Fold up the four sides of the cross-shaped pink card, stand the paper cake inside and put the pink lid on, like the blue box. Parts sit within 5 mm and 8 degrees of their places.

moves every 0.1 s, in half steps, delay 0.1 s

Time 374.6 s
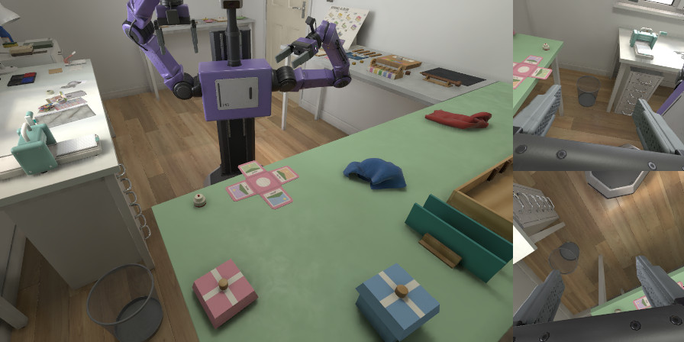C537 R437549480500600500599500517094e387538531 L526565511422537449446504584094e607604586

hold
B503500500
B511500502
B523500504
B536500506
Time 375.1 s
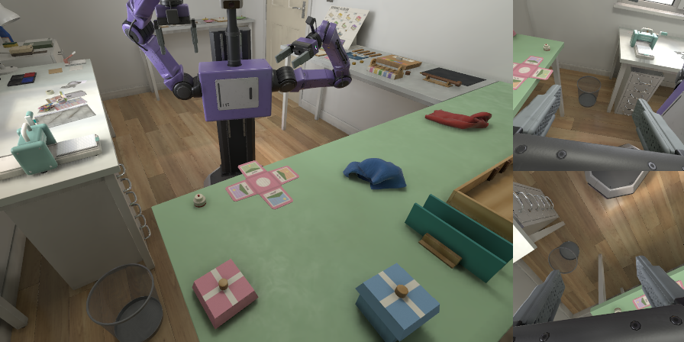C537 R437548479500600499598500517094e388538530 L527565510423537448446504584094e607604585

B547500507
B556500509
B563501511
B568501512
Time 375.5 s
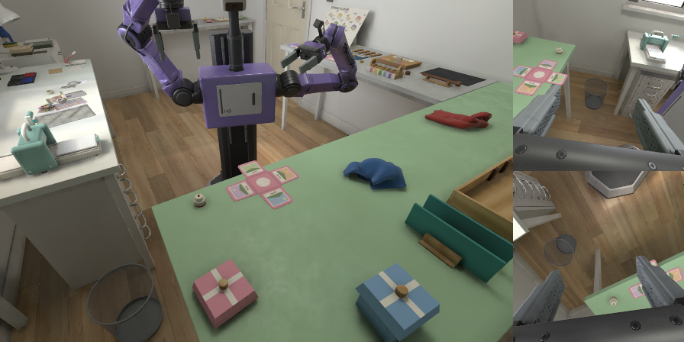C537 R443549458500600500598500519094e391538511 L532565491424537447444504583094e610604570

B570501511
B571501509
B569501510
B566501509
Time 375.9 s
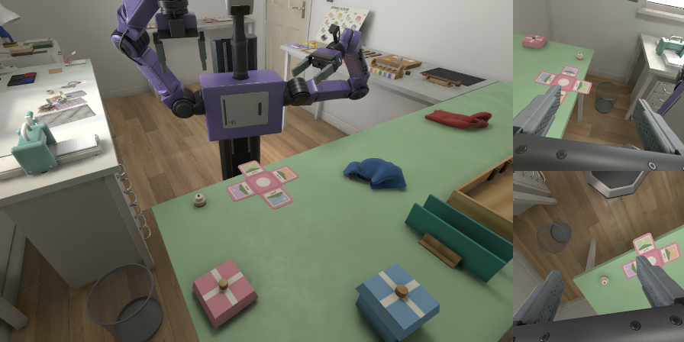C537 R452549429500600500597500523094e399538481 L540565465425537445442504581094e616604548

B560500508
B552500507
B542500507
B531500507
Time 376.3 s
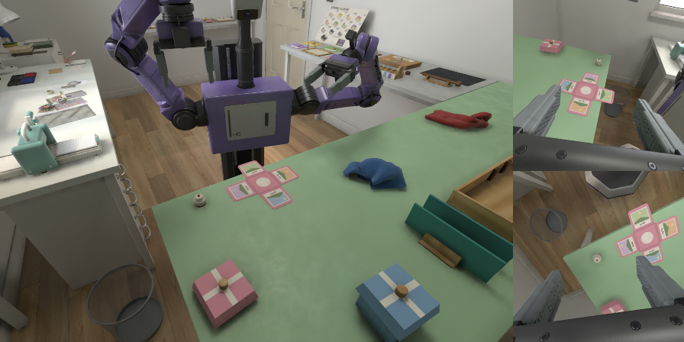C537 R460549405500600500597500525094e406538456 L547565443426537443440503580094e621604526

B519500504
hold
hold
hold
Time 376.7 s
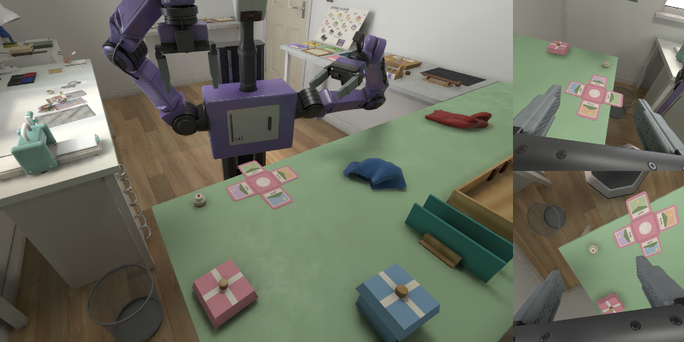C537 R463549399500600500597500526094e409538446 L549565438427537442439503579094e623604520

hold
hold
hold
hold
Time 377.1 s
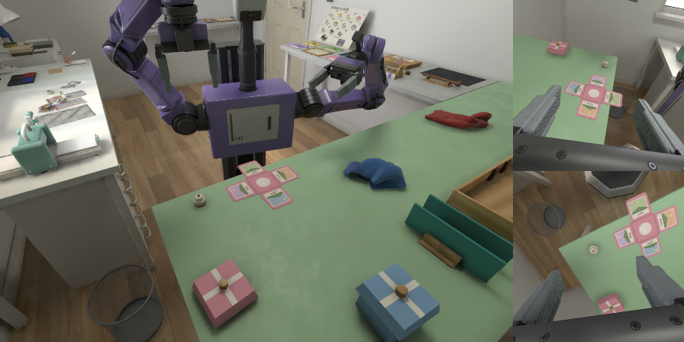C537 R463549399500600500597500526094e409538446 L549565438427537442439504579094e623604520

R514516492500486500492 L486520487505502493492
R532534479500468500478 L471542470511504486476
R555560463500446500500 L450572449518508477500
R570576451500430500486 L436592436524510470485
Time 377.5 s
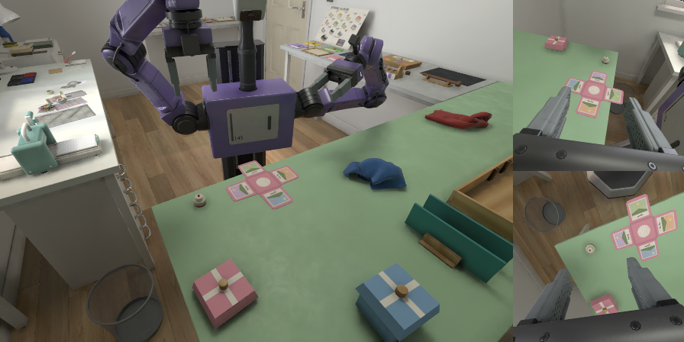C537 R466552398500600500593500536072e409539443 L546569436428542445440504580070e623601518

R580586447500422500500e526552401 L429604431527512464500
R583588446500418498486e538548413 L427608430527512464488
R585588446500418498500e544544424 L429606431526510466500
R584588448500418498486e549548427 L428606435524510468497
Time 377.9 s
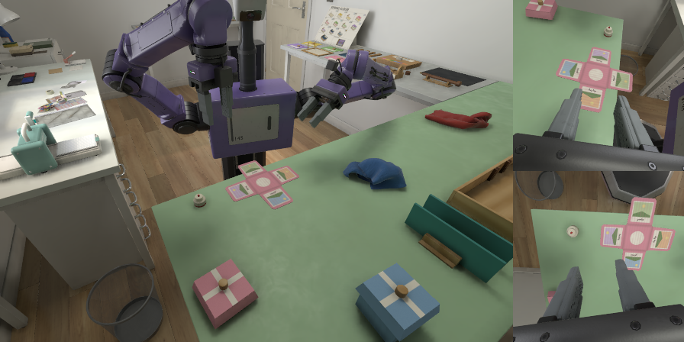C537 R479566389500600500569500573044e413547427 L535586424435563458447502585043e623586506

R584590448500418500500e556558427 L427602440519508473500
R585590446500418500486e562570426 L428598449514506478500
R585590446500418500500e567578431 L438580461508502487500
R586590448498418498491e570584435 L452560471505502493500
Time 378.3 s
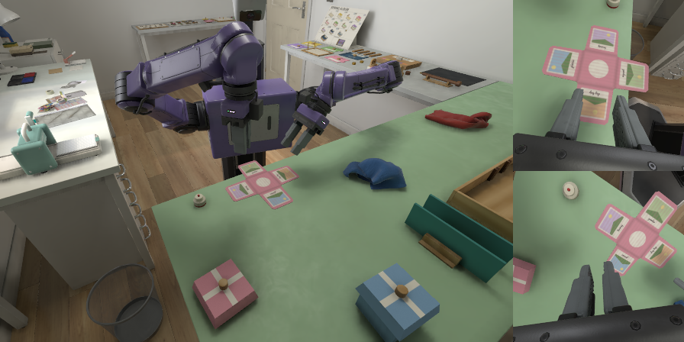C537 R493581380499600500527500596016e422556414 L522604414445577469451500587040e617571488

R586592452498418498500 L472534485
R589596459498418498495 L487516494
R589602477500426500500e571578468
R586606499498436500500
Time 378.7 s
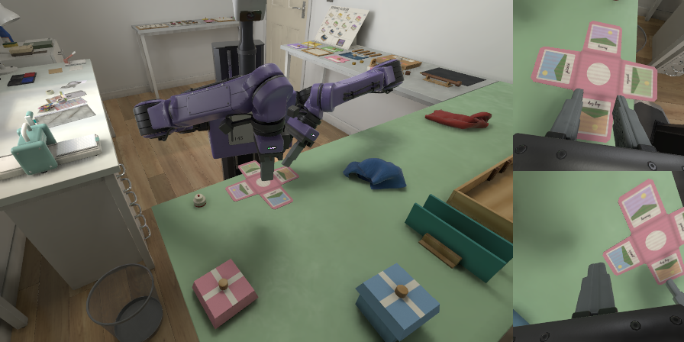C537 R508597372500600500479500598000e435570404 L518610411446579470452500588040e613568479

R572592517498452500500
R553572522498466500500
R532542516
hold
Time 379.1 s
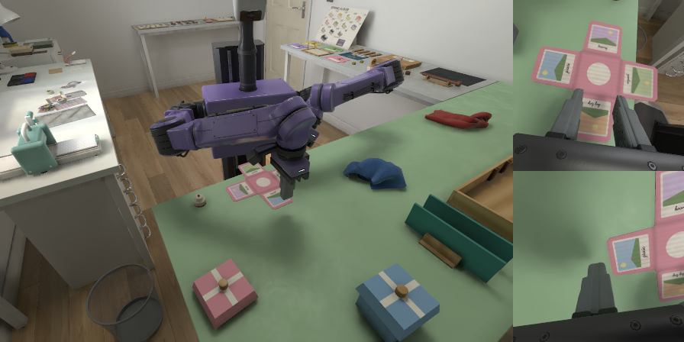C537 R520612374500600500453500588000e444581401 L518610411446579470452500588040e613568479

hold
hold
hold
R498522502 L500518500
R497544504e490534490 L502538500
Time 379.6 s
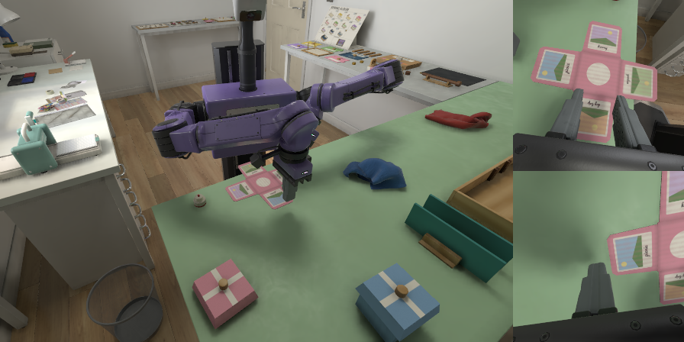C537 R521613374500600500452500588000e445583401 L518610411446579470452500588040e613568479

R497558504 L502556500
R497552504 L502558498
R499540504 L500546500
R497528506 L500534502
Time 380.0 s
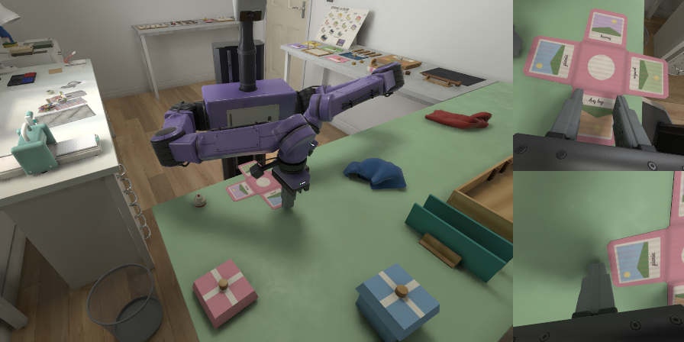C537 R520622375500600500452500588000e443588399 L518618411446579470452500588040e614570479

R497518504 L500522500
R497508504 L500516500
R494506509
R491504515 L500508500500500498500
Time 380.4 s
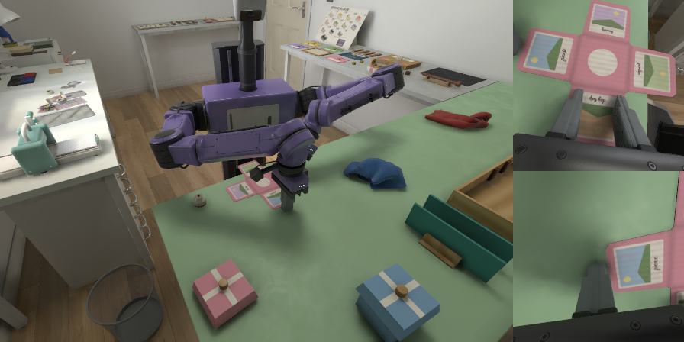C537 R520624375500600499452501588000e442590399 L518622411446578470452500588040e614571478

hold
R494504509
hold
hold
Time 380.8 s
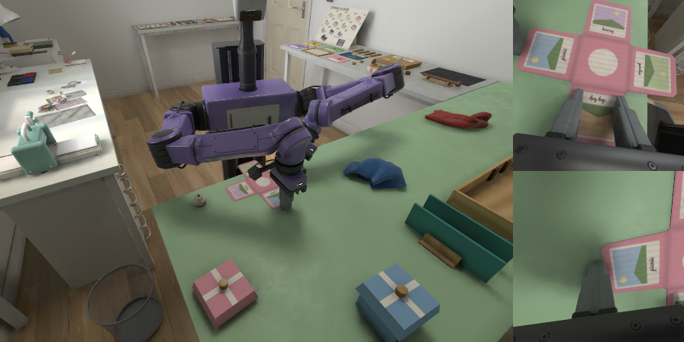C537 R519624377500600499452501588000e441590398 L518622411446578470452500588040e614571478

R497498506
R497488506
R495476505502502500500
R497462508502502500500e501478504
R493452515e499472506
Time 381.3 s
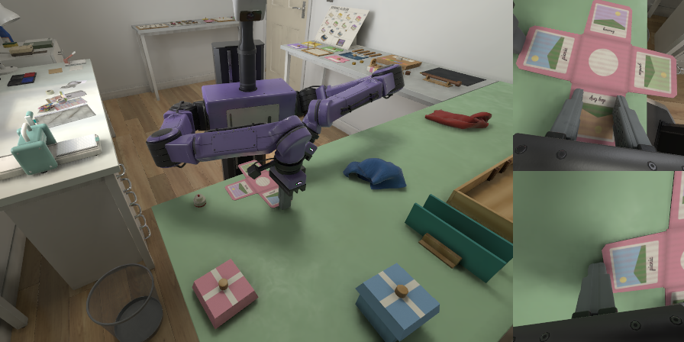C537 R519623377500600499452501588000e440588399 L518622411446579470452500588040e614572478

R490444523e495466507
R484442536507498493500
R477444551511498486500
R468458567513500482500
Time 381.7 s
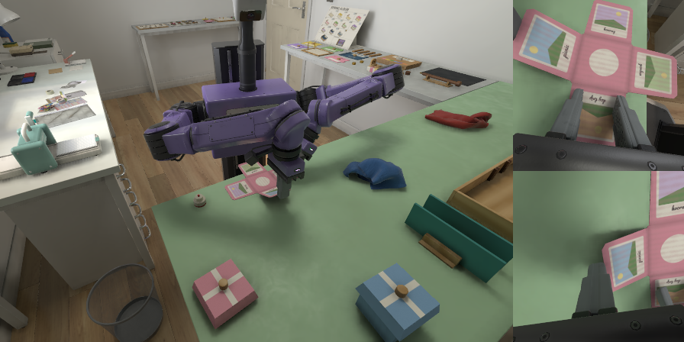C537 R517614380501600499453501588000e439583400 L518622411446578470452500588040e614571478

R459476580511500484500e425504501
R456504586511498486500
R457526580510498488500
R464540565510500488500
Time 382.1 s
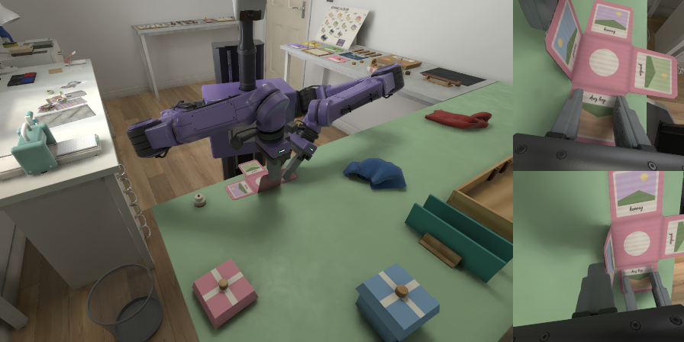C537 R511608392511599505453501588000e427583400 L518622411446578470452500588040e614571478

R473550550508500489500
R482554533e462548499
R488552520
R494542511502500498500
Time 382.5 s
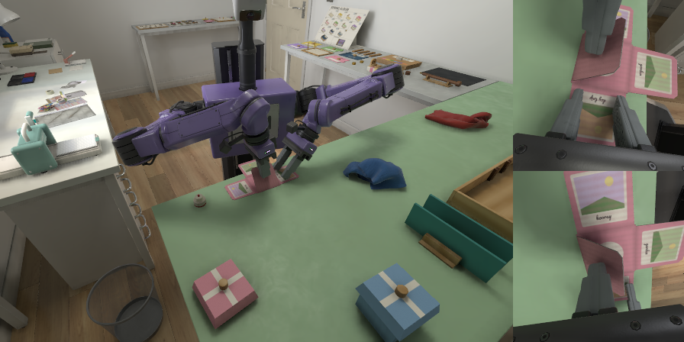C537 R506616401518598509453501588000e417590400 L518622411446579470452500588040e614571478

R497530506
R500518502
hold
hold
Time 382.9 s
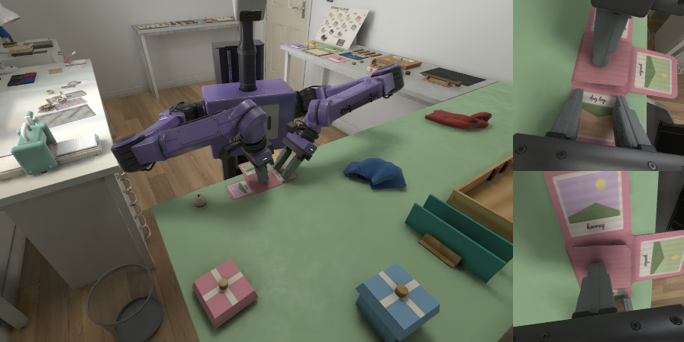C537 R505622403519598509453501588000e415594400 L518622411446579470452500588040e614572478

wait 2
R500500498
R503484492
R509466485
R515452472
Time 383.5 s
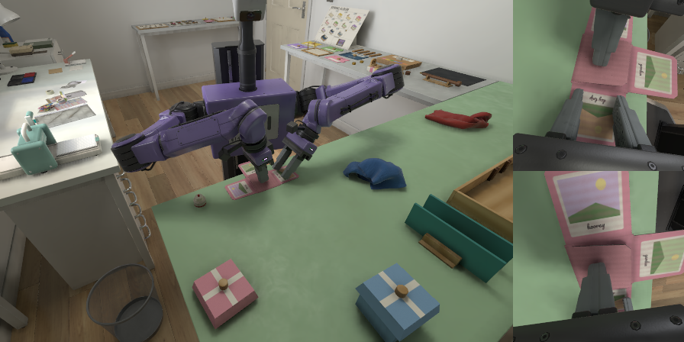C537 R505621402518598510453500588000e415594400 L518622411446579470452500588040e614572478

R521452461e531474497
R525462452e540482495
R527466448e541484495
R525440450e540464501
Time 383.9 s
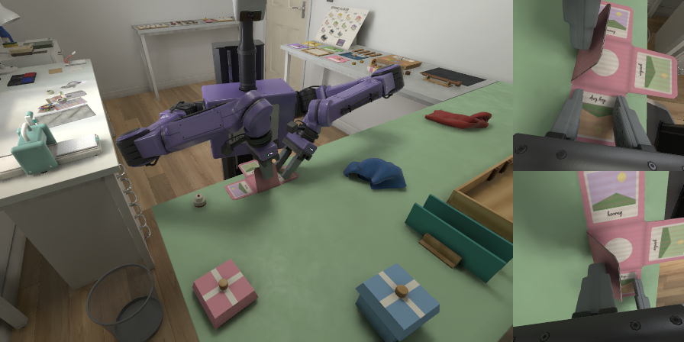C537 R509613396518598510453500588000e420589400 L518622411446578470452500588040e614572478

R519412463e537444509
R499412504e512442514
R475438548e479456517
R452480585500500502500e449478515
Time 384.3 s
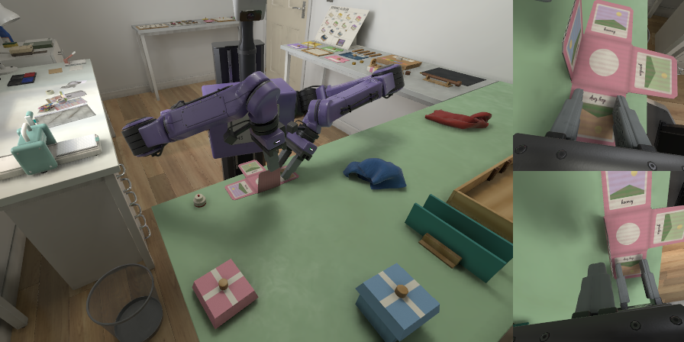C537 R511600392518598510453500588000e426581400 L518622411446578470452500588040e614571478

R443512602497500506500e436490515
R440542609496500511500e441498514
R442558608493500515500e451498514
R443568606493500519500e461498511
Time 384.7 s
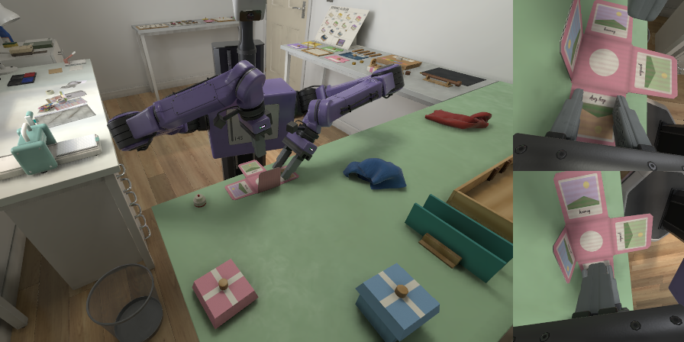C537 R502602409515599507453501588000e417579403 L518622411446579470452500588040e614571478

R443572604493500519500e472496511
R443574604492500521500e480492509
R446572598493500519500e486490508
R462568568494500513500e498504500
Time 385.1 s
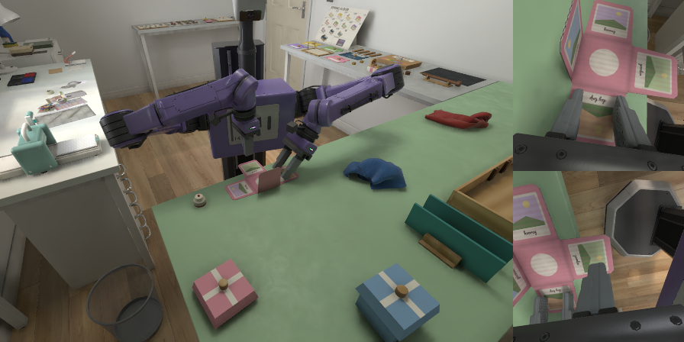C537 R492613427505600502453501588000e411578405 L518622411446579470452500588040e614571478

R480562535
R494548509
R500534498
R503518494
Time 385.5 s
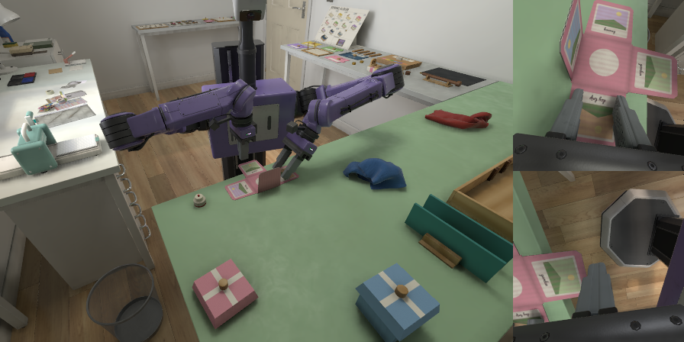C537 R488623433500600499453501588000e410580405 L518622411446579470452500588040e614571478

R506508491
R506502489
R506500487
R506498489
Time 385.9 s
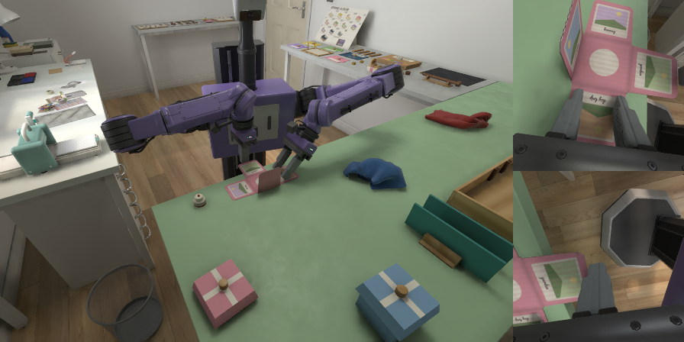C537 R489625432500600500453500588000e411581404 L518622411446578470452500588040e614571478

hold
hold
R503500496
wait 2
R504494499500500500500
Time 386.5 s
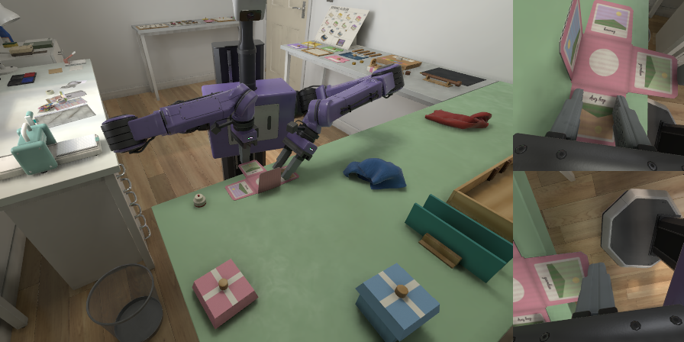C537 R490624431500600500453500588000e411581404 L518622411446579470452501588040e614571478

R506488499500502500500
R507476497
R507466493
R509452485
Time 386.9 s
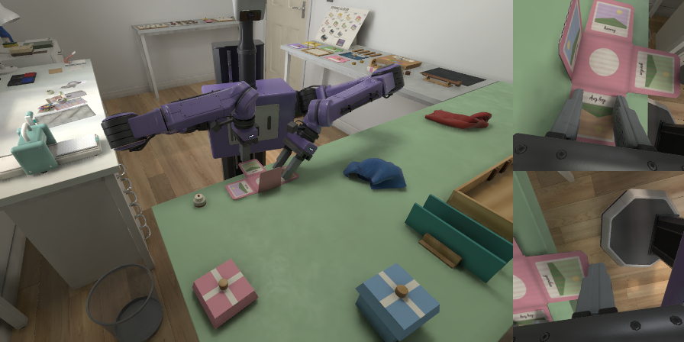C537 R490622431499600500454499589000e412579404 L518622411446579470452501588040e614571478

R512444478e505478507
R520440465504500491500
R527444450507500483500
R537458431510500479500
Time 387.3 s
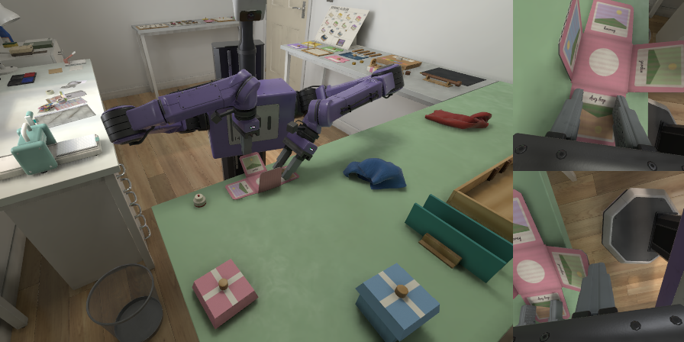C537 R492613428502600502454499589000e412575406 L518622411446579470452501588040e614571478

R543478418507500481500
R544500414507500485500e516540480
R540520422504500487500e516550478
R534538435504500487500e510560479
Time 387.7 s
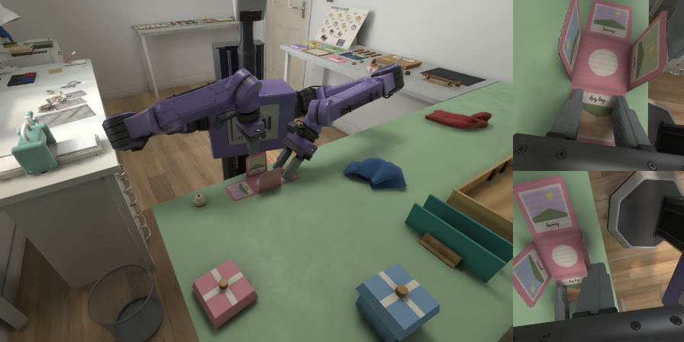C537 R499609415512599507454499589000e413579404 L518622411446578470452501588040e614571478

R525552450504500487500e503562484
R516554464
R510550477
R506540487
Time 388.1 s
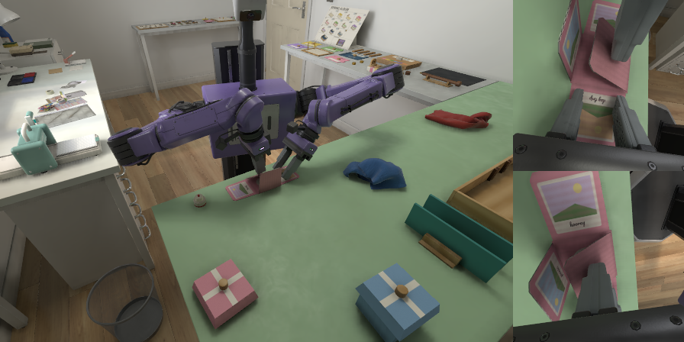C537 R503617406518598509453500588000e414589401 L518622411446579470452500588040e614571478

R505532493
hold
hold
R500502500
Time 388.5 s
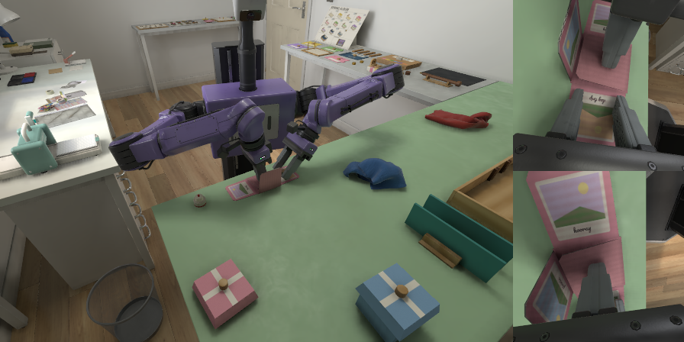C537 R504622405518598509454500589000e414593400 L518622411446579470452501588040e614571478

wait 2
R500500500
R497484508
R491466515
R485454526e493474507
R480454535
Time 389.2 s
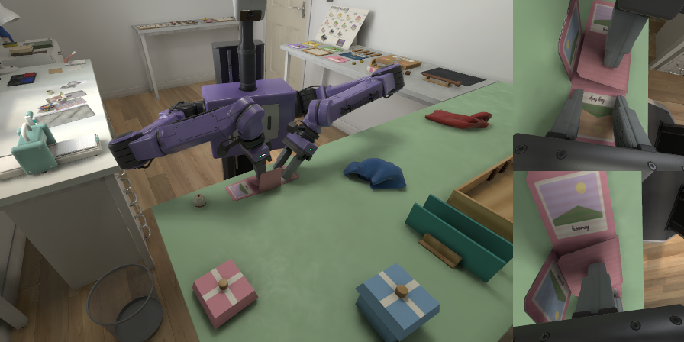C537 R503620406518598509453501589000e413591401 L518622411446579470452500588040e614571478

R476462544502500500500
R469470549 L500502500
R449480550500500502500 L500472500500502500500
R424488537497500506500e436488529 L503440492502504498496
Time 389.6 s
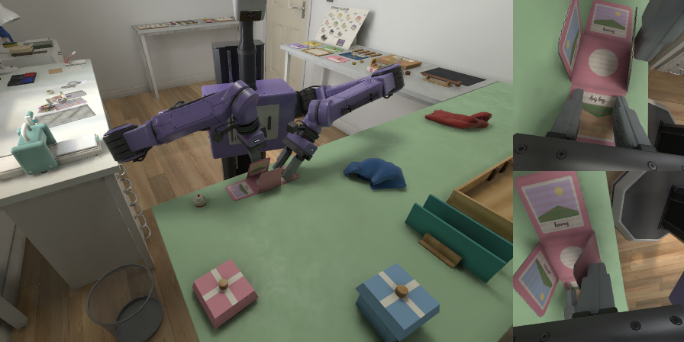C537 R499613413518598509454500589000e410587403 L518622411446579470452500588040e614571478

R405500495496500511500e427500534 L521420461510504492500
R401510450493500515500e431512533 L533426431519504485496
R415522404493500519500e451518522 L513450425519502487500
R434530379493500519500 L480472440512502492494
